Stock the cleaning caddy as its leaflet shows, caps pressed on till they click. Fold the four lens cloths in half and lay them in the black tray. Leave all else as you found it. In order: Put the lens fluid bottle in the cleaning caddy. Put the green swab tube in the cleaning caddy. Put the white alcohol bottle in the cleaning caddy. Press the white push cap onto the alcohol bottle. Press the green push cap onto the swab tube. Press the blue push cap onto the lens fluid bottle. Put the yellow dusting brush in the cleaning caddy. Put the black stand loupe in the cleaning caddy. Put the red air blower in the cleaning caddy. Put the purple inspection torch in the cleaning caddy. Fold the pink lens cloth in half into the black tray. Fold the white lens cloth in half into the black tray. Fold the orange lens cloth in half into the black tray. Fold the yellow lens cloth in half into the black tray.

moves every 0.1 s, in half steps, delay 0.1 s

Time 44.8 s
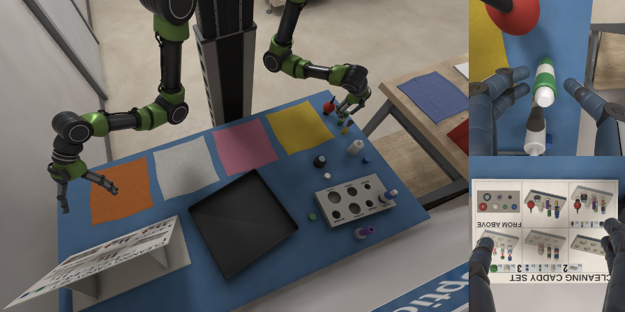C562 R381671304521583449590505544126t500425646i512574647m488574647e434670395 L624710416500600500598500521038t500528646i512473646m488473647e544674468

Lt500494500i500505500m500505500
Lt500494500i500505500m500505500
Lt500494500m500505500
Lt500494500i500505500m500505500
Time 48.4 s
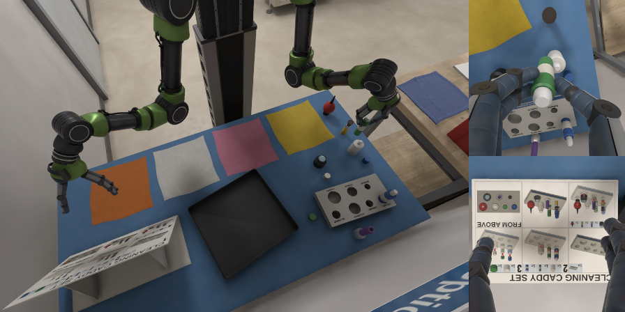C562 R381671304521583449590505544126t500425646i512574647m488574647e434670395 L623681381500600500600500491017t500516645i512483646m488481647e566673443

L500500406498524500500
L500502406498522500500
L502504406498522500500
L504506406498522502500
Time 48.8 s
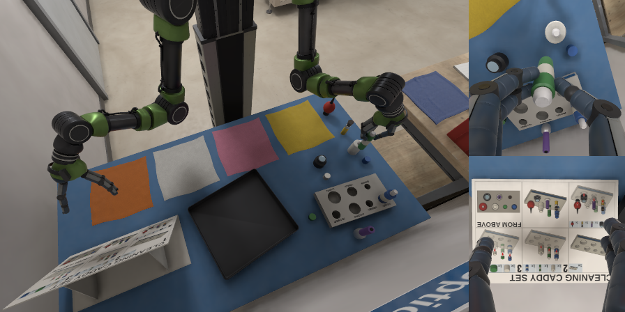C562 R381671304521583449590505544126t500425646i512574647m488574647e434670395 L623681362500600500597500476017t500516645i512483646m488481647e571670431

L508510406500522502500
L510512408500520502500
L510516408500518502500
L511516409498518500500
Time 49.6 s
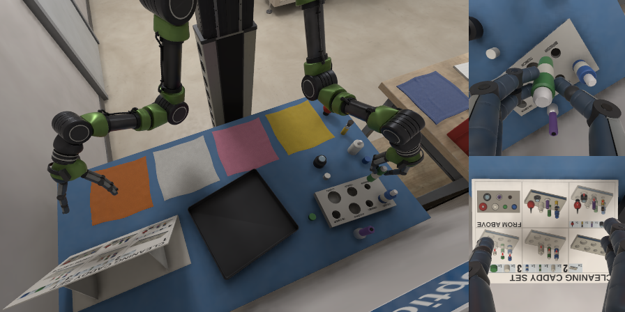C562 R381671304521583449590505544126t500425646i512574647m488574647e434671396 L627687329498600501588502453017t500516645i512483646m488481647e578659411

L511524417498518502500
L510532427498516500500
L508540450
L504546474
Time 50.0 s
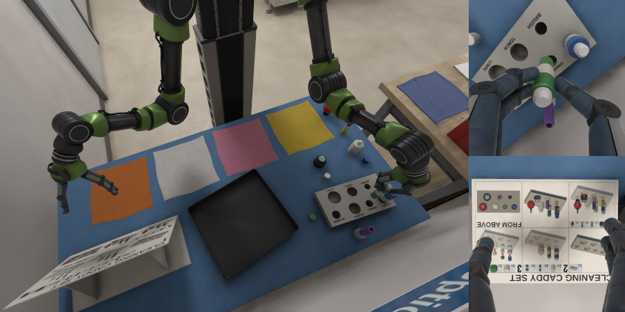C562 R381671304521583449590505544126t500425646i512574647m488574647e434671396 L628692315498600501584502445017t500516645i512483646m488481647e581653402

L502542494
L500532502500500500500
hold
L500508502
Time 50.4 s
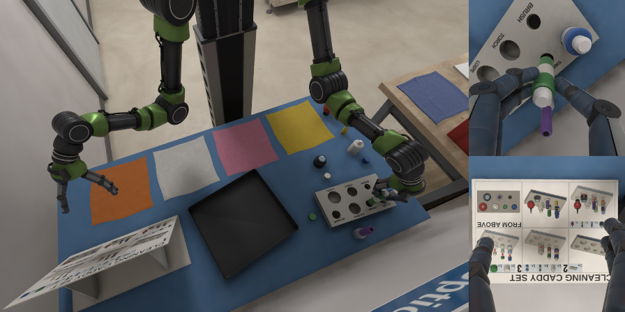C562 R381671304521583449590505544126t500425646i512574647m488574647e434671396 L628698314498600501583502445017t500516645i512483646m488481647e580653402

hold
hold
hold
L504500502
L504504502
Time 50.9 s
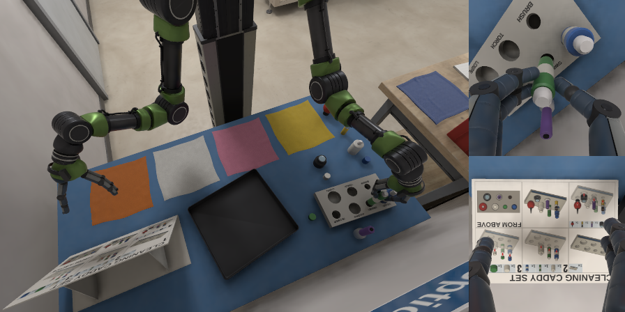C562 R381671304521583449590505544126t500425646i512574647m488574647e434671396 L628699314498600501583502445017t500516645i512483646m488481647e580653402

L504508502
L502512502
L502512502
L502514504
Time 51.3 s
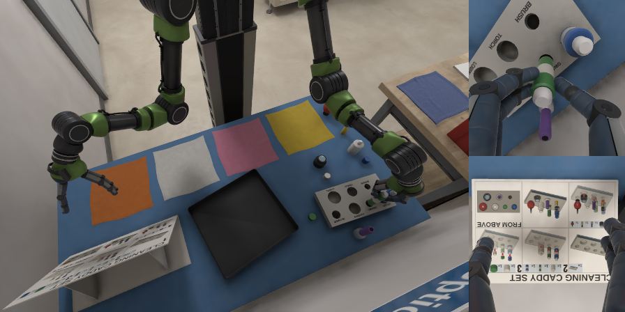C562 R381671304521583449590505544126t500425646i512574647m488574647e434671396 L629701314498600501583502445017t500516645i512483646m488481647e581653402

L502512504
L500512504
L500512502
L500514502
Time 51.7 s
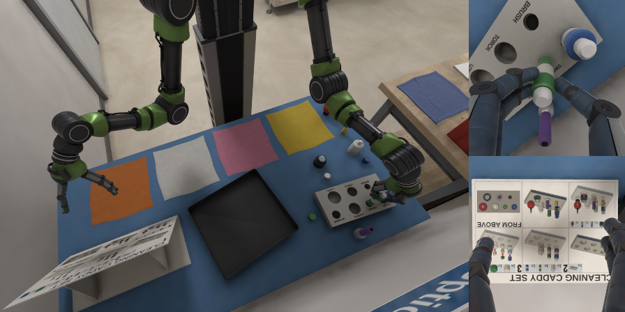C562 R381671304521583449590505544126t500425646i512574647m488574647e434671396 L629703314498600501583502445017t500516645i512483646m488481647e581653402

L500514502
L500512502
L500512502
L500512502
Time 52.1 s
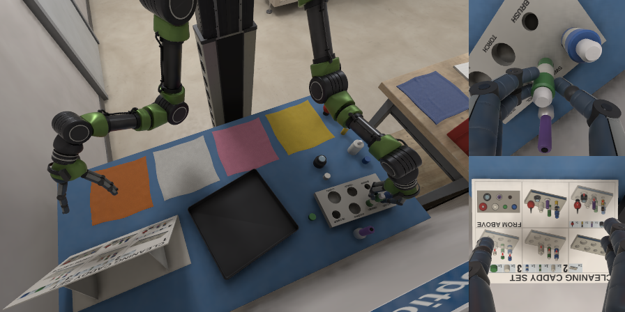C562 R381671304521583449590505544126t500425646i512574647m488574647e434671396 L629705314498600501583502445017t500516645i512483646m488481647e580653402

hold
hold
hold
hold
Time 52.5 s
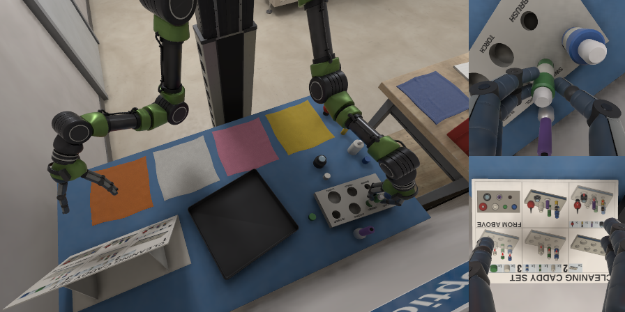C562 R381671304521583449590505544126t500425646i512574647m488574647e434671396 L629707314498600501583502445017t500516645i512483646m488481647e580653402

Lt500496499i500503499m500505499
Lt500501500i500501500m500501500
Lt500501500i500498500m500498500
Lt500502500i500497500m500497500
Lt500503500i500496500m500496500
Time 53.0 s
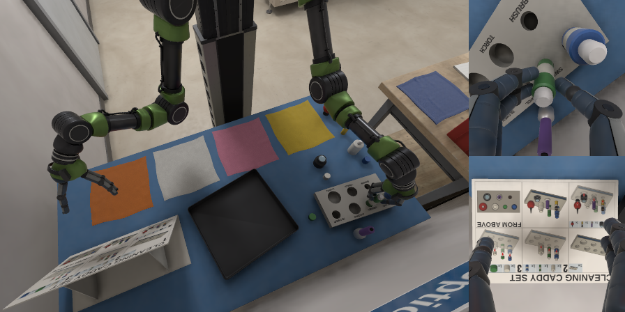C562 R381671304521583449590505544126t500425646i512574647m488574647e434671396 L629707314498600501583502445021t500518646i512481646m488479647e580653402

Lt500509500i500492500m500493500
Li500494500m500495499
Lm500498499
hold
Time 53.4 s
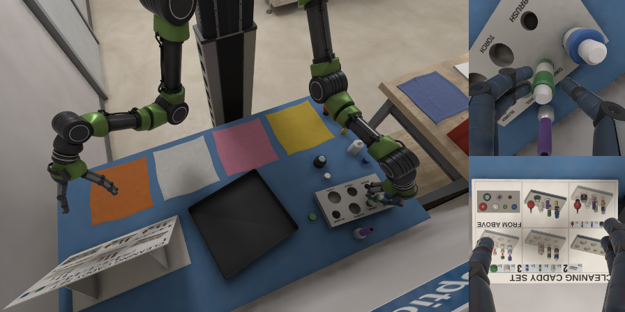C562 R381671304521583449590505544126t500425646i512574647m488574647e434671396 L629707314498600501583502445035t500527646i512474646m488474646e580653402

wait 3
L502492504
L502482504
L502466504
L500452502
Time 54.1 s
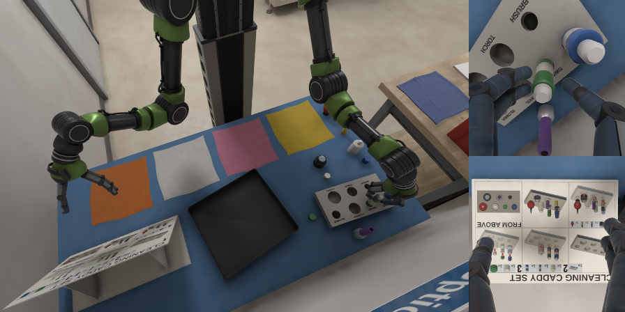C562 R381671304521583449590505544126t500425646i512574647m488574647e434671396 L629705314498600501583502445036t500527646i512474646m488474646e580653403

L502434504
L501426512t500504499i500496500m500496500
L503438540500494500500t500512499i500487500m500488500
L502460568500488500500t500514499i500486500m500487500
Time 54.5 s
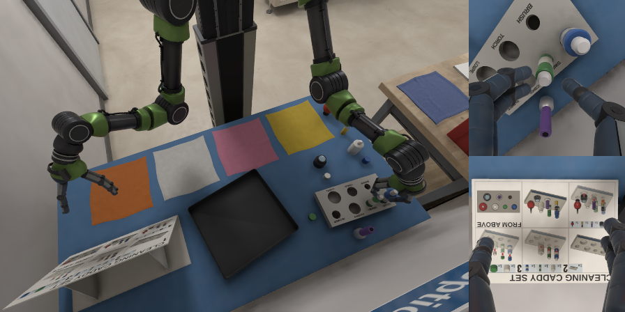C562 R381671304521583449590505544126t500425646i512574647m488574647e434670396 L629694315498600501584502445040t500529645i512472646m488472646e581653403

L503484591500484500500t500510500i500490500
L504496599500484500500
L504502603500484500500
L502504600500484500500
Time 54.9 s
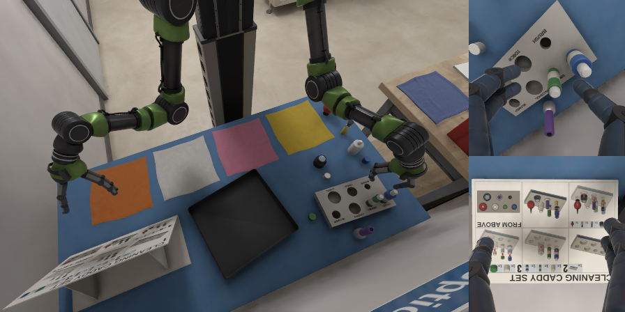C562 R381671304521583449590505544126t500425646i512574647m488574647e434671396 L629691329498600500588502453063t500541645i512461646m488461646e578661414

L502506600500482500500
L504506601500482498500
L504506603500482498500
L504504603502484500500
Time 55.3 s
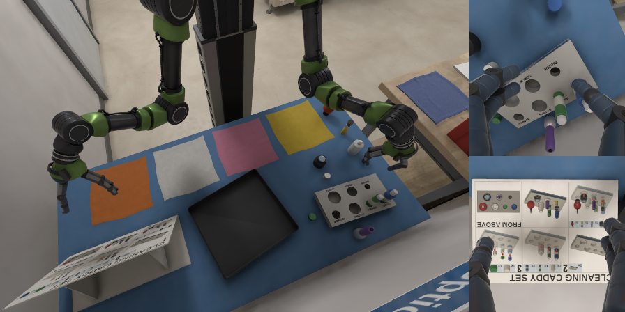C562 R381671304521583449590505544126t500425646i512574647m488574647e434670395 L630692346499600499593501462063t500541645i512461646m488460646e574668426

L502504600502484500500
L502506600502484500500
L502512596500484498500
L503518591500486498500
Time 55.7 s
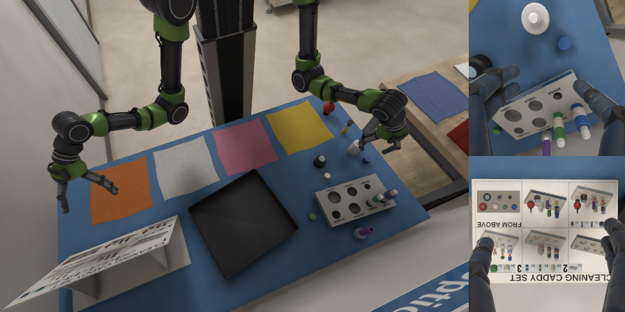C562 R381671304521583449590505544126t500425646i512574647m488574647e434670395 L630693361499600500595501470063t500541645i512461646m488460646e571671434

L500526574500490500500
L497534556
L497532536
L498526524
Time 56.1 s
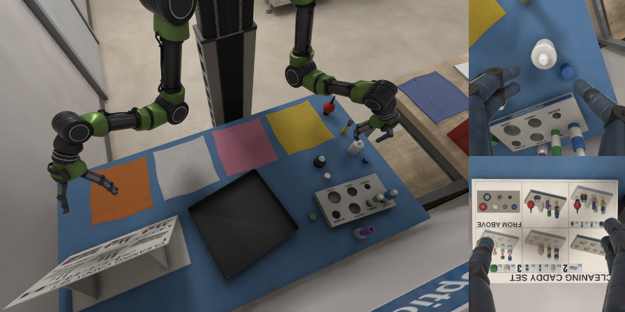C562 R381671305521583449590505544126t500425646i512574647m488574647e434670395 L630698376500600499597500477063t500541645i512461646m488460646e565674446

hold
L500506506
hold
hold
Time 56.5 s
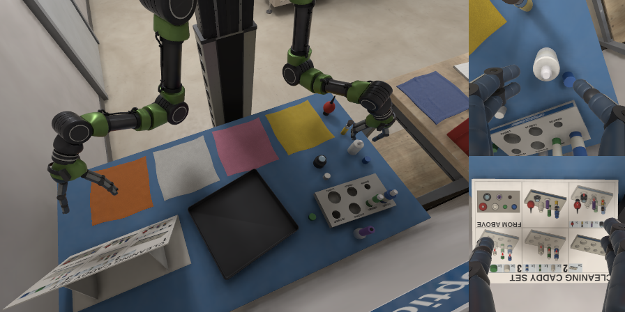C562 R381671304521583449590505544126t500425646i512574647m488574647e434670395 L630701377500600499597500477063t500541645i512461646m488460646e564674447

hold
L500506502t500499500i500501500m500501500
L502514502t500495500i500504500m500504500
L502524502t500499500i500501500m500501500
L502534502t500495500i500504500m500504500
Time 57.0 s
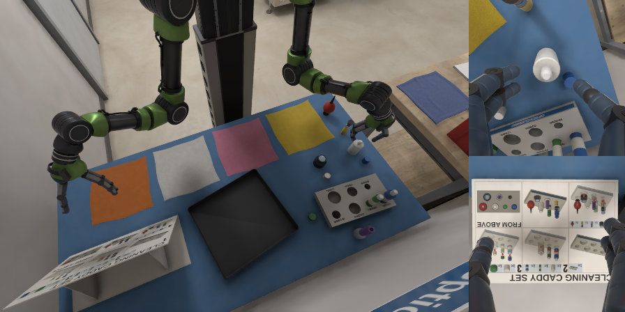C562 R381671304521583449590505544126t500425646i512574647m488574647e434670395 L630702377500600500597500477061t500540645i512461646m488461646e564674447

L500542502500500498500t500499500i500500501m500500501
L500546502t500496500i500503500m500503500
L500546502t500501500i500501500m500501500
L500542502t500501500
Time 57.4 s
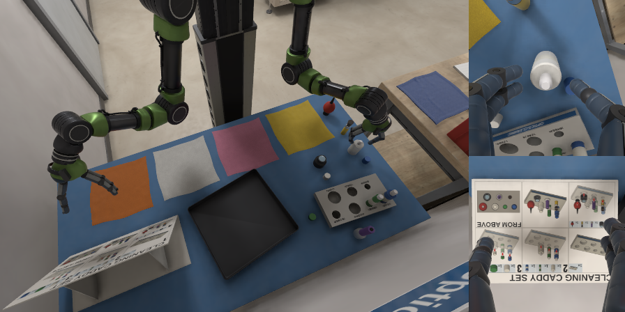C562 R381671304521583449590505544126t500425646i512574647m488574647e434670395 L630709377500600500597500477055t500536645i512464647m488464647e562674449

L500536502
L500526502
hold
hold
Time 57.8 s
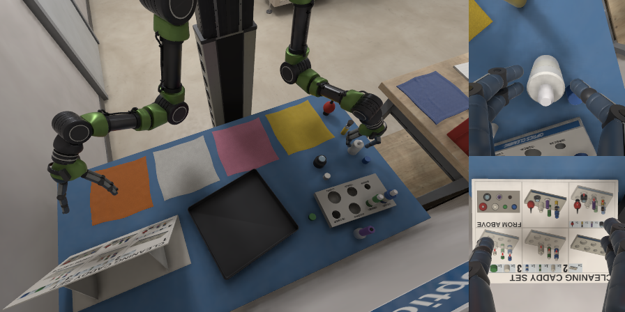C562 R381671304521583449590505544126t500425646i512574647m488574647e434670395 L630715377500600500597500477055t500537645i512464647m488464647e562674450

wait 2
Lt500495500i500505500m500505500
hold
Lt500495500i500505500m500505500
Lt500495500i500505500m500505500
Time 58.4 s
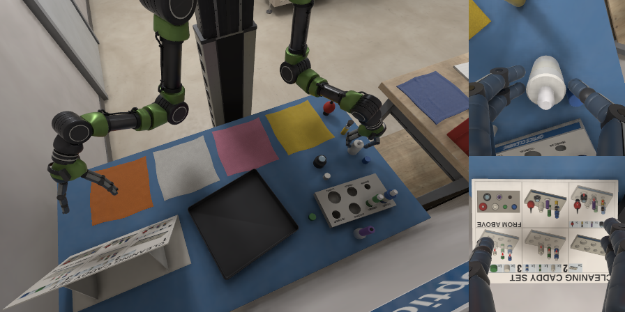C562 R381671304521583449590505544126t500425646i512574647m488574647e434670395 L630716377500600500597500477048t500533645i512468647m488468647e562674450

Lt500495500i500505500m500505500
Lt500495500i500505500m500505500
Lt500495500i500505500m500505500
Lt500499500i500505500m500501500
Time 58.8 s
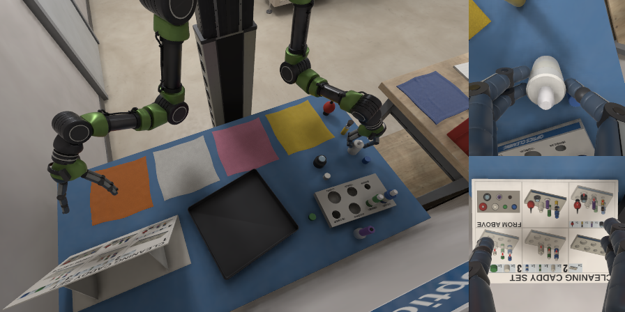C562 R381671304521583449590505544126t500425646i512574647m488574647e434670395 L630716377500600500597500477039t500529645i512473647m488473647e562674450

Li500501500
Lt500496499i500502499m500503499
Lt500492498i500504499m500506499
Lt500491498i500505499
Li500506499m500507499
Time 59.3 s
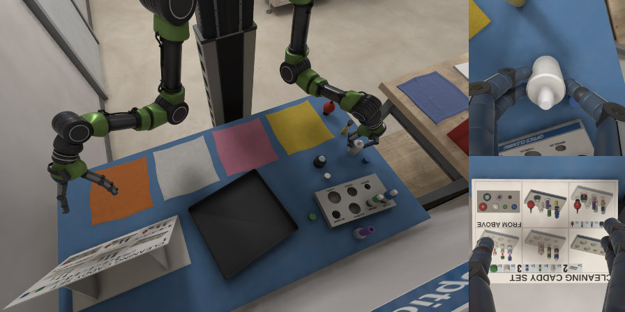C562 R381671304521583449590505544126t500425646i512574647m488574647e434670395 L630716377500600500597500477036t500527645i512475647m488474647e562674450

Li500506498m500507498
hold
Lt500492498i500506498
hold
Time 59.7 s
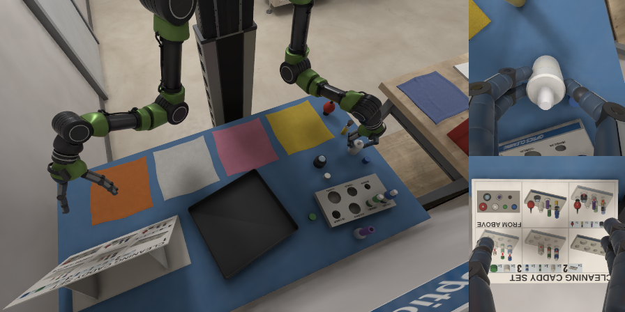C562 R381671304521583449590505544126t500425646i512574647m488574647e434670395 L630716377500600500597500477035t500527645i512475646m488474647e562674450

hold
L500492502t500491498i500506499
L500482502
L502466502
L500450500
L497436492
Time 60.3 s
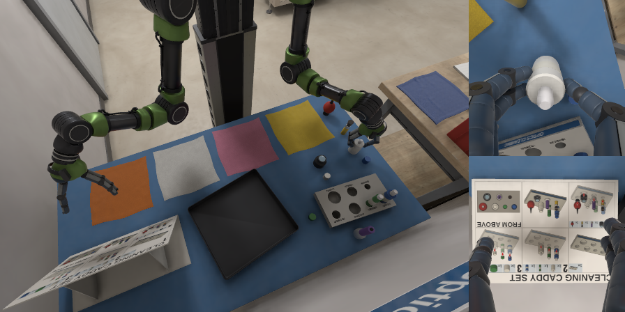C562 R381671304521583449590505544126t500425646i512574647m488574647e434670395 L630712377500600500597499477035t500526645i512475647m488474647e562674449

L488428479500504500500
L476442456502510500500
L465460435502516500500
L456480420500520502500
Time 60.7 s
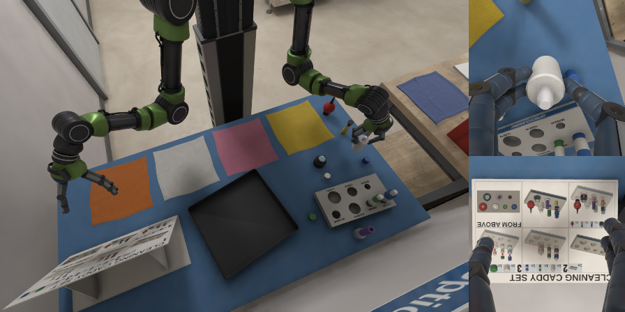C562 R381671304521583449590505544126t500425646i512574647m488574647e434670395 L628702374501600500597499475035t500526645i512475647m488474647e564674446

L453488416500522502500
L451492416500522502500
L453494416500520500500
L453494414498520500500
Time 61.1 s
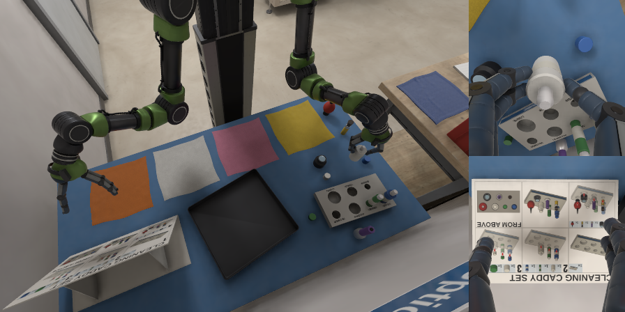C562 R381671304521583449590505544126t500425646i512574647m488574647e434670395 L620700360500600501593500463035t500526645i512475647m488474647e566672438

L453494414498520500500
L455494412498522502500
L461496411500522502500
L473496408498520502500
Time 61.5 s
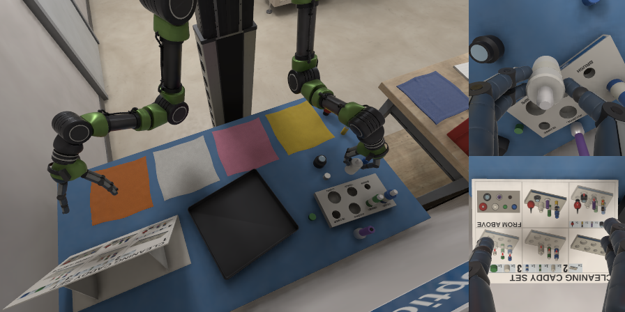C562 R381671304521583449590505544126t500425646i512574647m488574647e434670395 L611699342500600501587500450035t500526645i512475647m488474647e567669427

L486498405498516500500
L500500404498512500500
L512502405498510500500
L521502409498508502500
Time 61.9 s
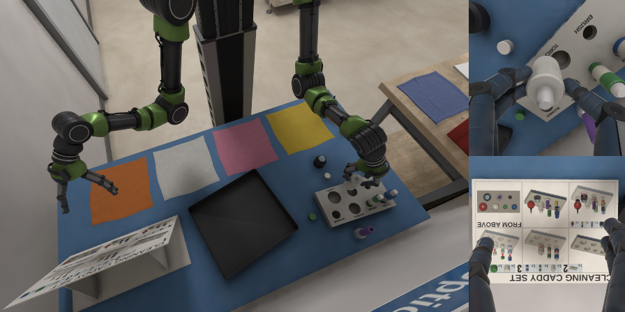C562 R381671304521583449590505544126t500425646i512574647m488574647e434670395 L609699325500600501582500442035t500526645i512475647m488474647e570663414

L523504416498508502500
L521514434
L516524453498504500500
L510528477
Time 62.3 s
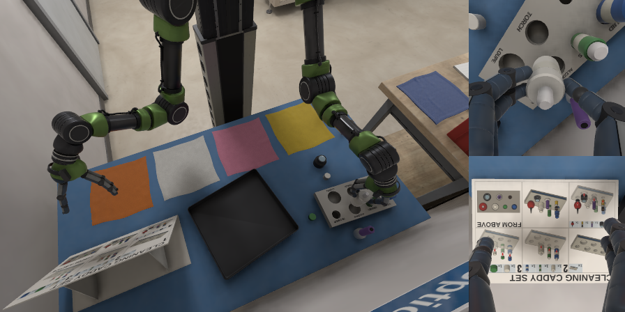C562 R381671304521583449590505544126t500425646i512574647m488574647e434671396 L612701311499600501579501439035t500526645i512475647m488474647e573656403

L505526492
L502516500
hold
L500502504498500500500
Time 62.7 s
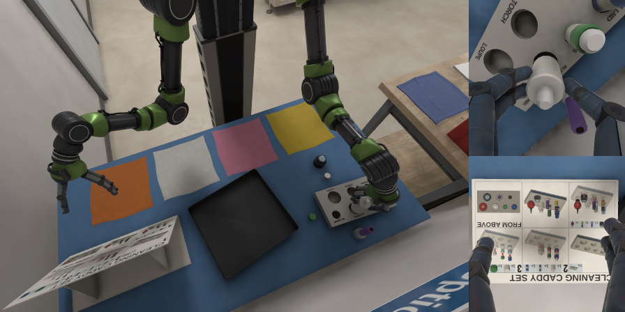C562 R381671304521583449590505544126t500425646i512574647m488574647e434671396 L613705309499600500579501438035t500526645i512475647m488474647e573655402

hold
hold
hold
Lt500492498i500507498m500508498
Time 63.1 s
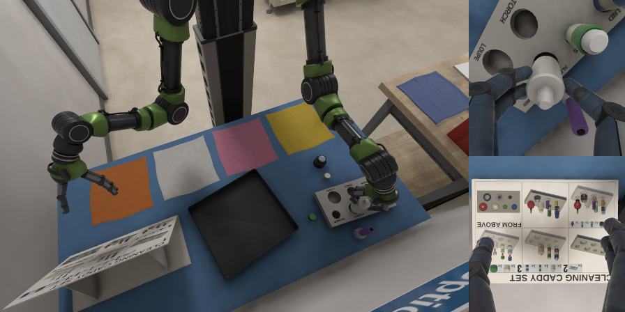C562 R381671304521583449590505544126t500425646i512574647m488574647e434671396 L613706309499600499579500438035t500526645i512475647m488474647e573655403

L502496502
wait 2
L502500502
L500504502
L500508502
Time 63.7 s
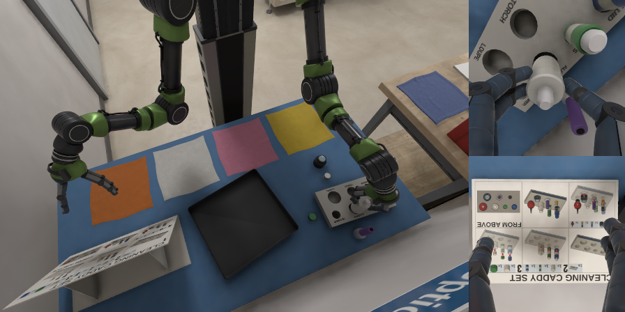C562 R381671304521583449590505544126t500425646i512574647m488574647e434671396 L613706309499600499579500438035t500526645i512475647m488474647e573655403

L500510502
L502510504
L502510504
L502512504
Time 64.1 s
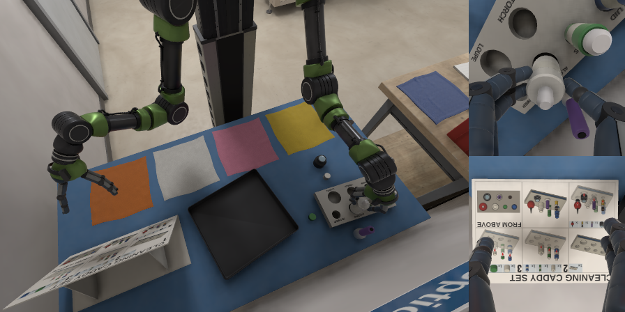C562 R381671304521583449590505544126t500425646i512574647m488574647e434671396 L613707309499600499579500438035t500526645i512475647m488474647e573655403

L500512502
L500512502
L500510502
L502510502
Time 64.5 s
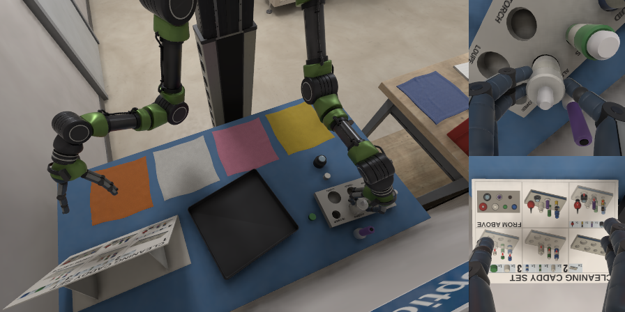C562 R381671304521583449590505544126t500425646i512574647m488574647e434671396 L613710309499600499579500438035t500526645i512475647m488474647e573655403

L502510502
L502510502
L502510502
hold
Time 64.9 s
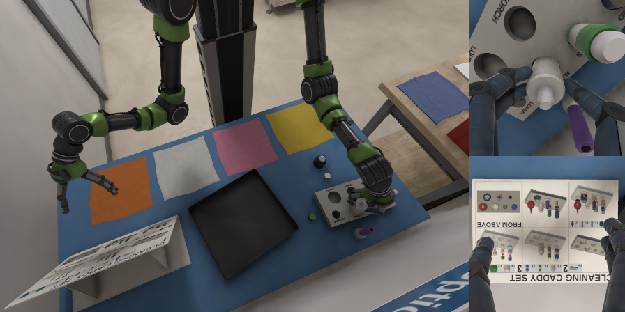C562 R381671304521583449590505544126t500425646i512574647m488574647e434671396 L613712309499600499579500438035t500526645i512475647m488474647e573655403

hold
hold
L500498504
hold
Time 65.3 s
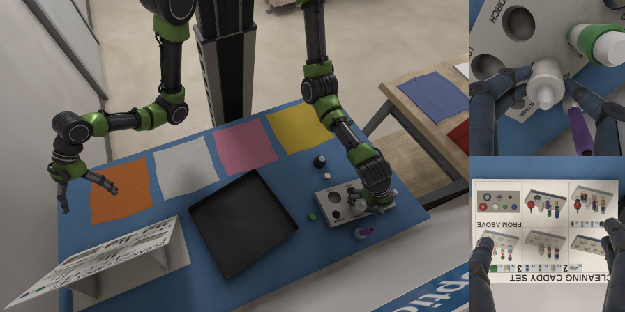C562 R381671304521583449590505544126t500425646i512574647m488574647e434671396 L613713309499600499579500438035t500526645i512475647m488474647e573655403

hold
Lt500496499i500504499m500504499
Lt500499500i500501500m500500501
Lt500501500i500498500m500498500
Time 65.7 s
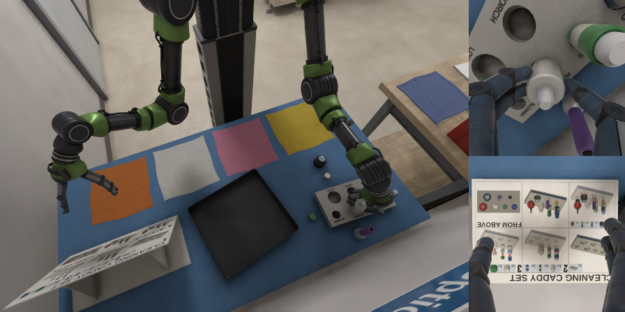C562 R381671304521583449590505544126t500425646i512574647m488574647e434671396 L613713309499600499579500438035t500527645i512475647m488474647e573655403

Lt500503500i500497500m500497500
Lt500504500i500496500m500496500
Lt500506500i500494500m500495500
L502500502
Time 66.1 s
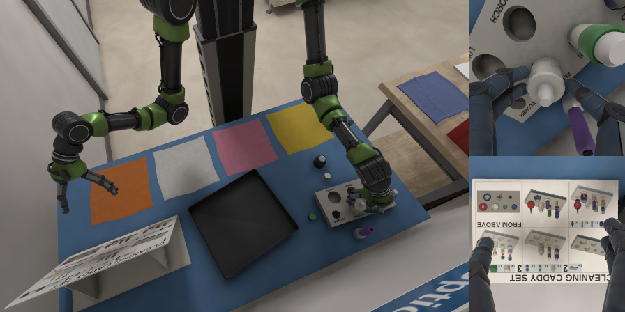C562 R381671304521583449590505544126t500425646i512574647m488574647e434671396 L613713309500600499579500438043t500530646i512471647m488470647e573655403

hold
hold
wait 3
L500490502
L500480502
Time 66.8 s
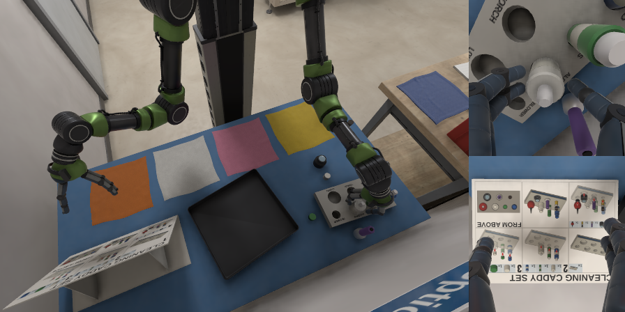C562 R381671304521583449590505544126t500425646i512574647m488574647e434671396 L613713309499600499579500438050t500534646i512467647m488467647e573655403

L500464502
L500452504
L500434506
L497426512500498500500t500496500i500504500m500505500
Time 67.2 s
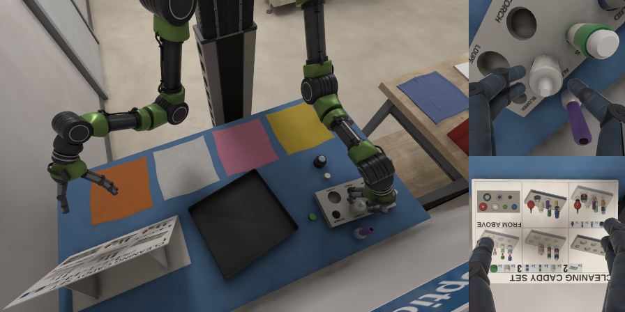C562 R381671304521583449590505544126t500425646i512574647m488574647e434671396 L613707309500600499579500438050t500534646i512467647m488467647e573655403

L488440527500488500500t500497499i500502499m500503499
L478466542500474500500t500494499i500505499m500505499
L471492558502466500500t500499500i500501500m500501500
L467504565502460500500t500497500i500503500m500503500
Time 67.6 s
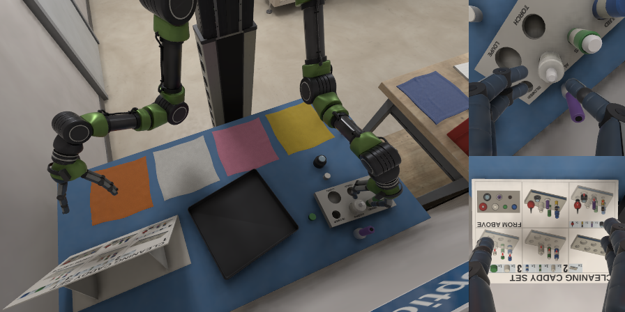C562 R381671304521583449590505544126t500425646i512574647m488574647e434671396 L610698314500600499584500446042t500530645i512471646m488471646e571658406

L466510569502460500500t500500501i500501501m500501501
L466512569500460500500t500497500i500502500m500502500
L466512569500460500500t500500501i500500501m500499500
L466512569502460500500m500500499
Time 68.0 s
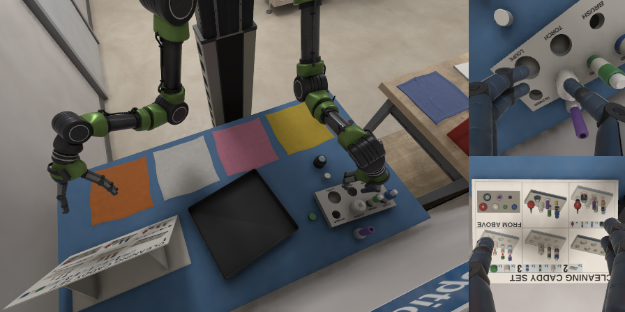C562 R381671304521583449590505544126t500425646i512574647m488574647e434671396 L605699323500600499593500464039t500529645i512472647m488472647e568662412

L466512567502460500500t500501500m500499500
L467514565502460500500i500500499
L469518560502460500500i500500499
L474524550502464500500
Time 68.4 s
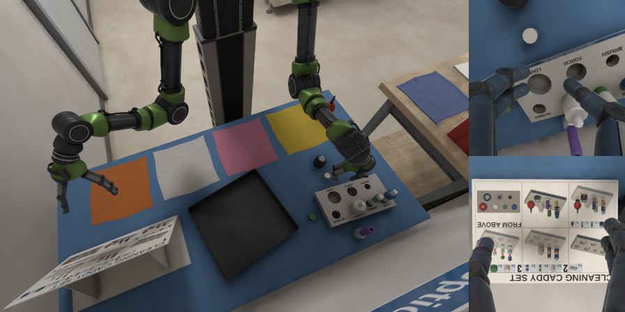C562 R381671304521583449590505544126t500425646i512574647m488574647e434671395 L598702336500600499600500491040t500529646i512472647m488472647e563667421

L481530541500474500500
L485538533500484500500m500501500
L490544525
L492550519
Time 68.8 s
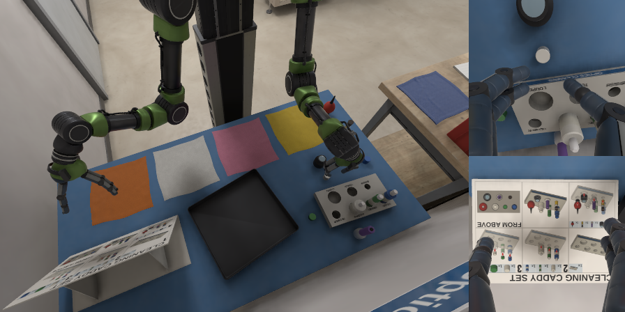C562 R381671304521583449590505544126t500425646i512574647m488574647e434670395 L595707343501600500600500506040t500529645i512472646m488472647e562669426

L495554514
L497556508
L500554506
L500552506
